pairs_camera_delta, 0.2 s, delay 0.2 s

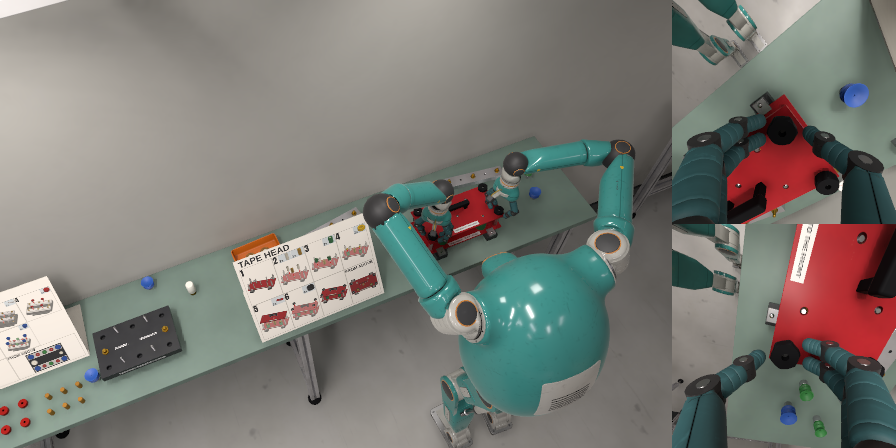R 538 -49 2001, 2 55 84, -63 -64 44, 40, tips 0 -29 145, 12 28 147, -12 28 147. L 311 33 1959, 2 54 84, -96 -23 17, 40, tips 0 29 145, 12 -28 147, -12 -28 146. Base. Camera 2639, -4 -55 -83

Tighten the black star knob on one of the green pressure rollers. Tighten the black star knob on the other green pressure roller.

R: position x=+1 y=-1 z=+1 rotation rx=-1.0 ry=-23.3 rz=-35.7 grip=-1 thumb thumb_x=+0 thumb_y=+0 thumb_z=+0 index index_x=+0 index_y=+0 index_z=+0 middle middle_x=+0 middle_y=+0 middle_z=+0 | L: position x=+0 y=+1 z=-1 rotation rx=-1.4 ry=-23.0 rz=-35.5 grip=+1 thumb thumb_x=+0 thumb_y=+1 thumb_z=+0 index index_x=+0 index_y=-1 index_z=+0 middle middle_x=+0 middle_y=+0 middle_z=+0 | base forward=+0 left=+0 turn_left=+0.0
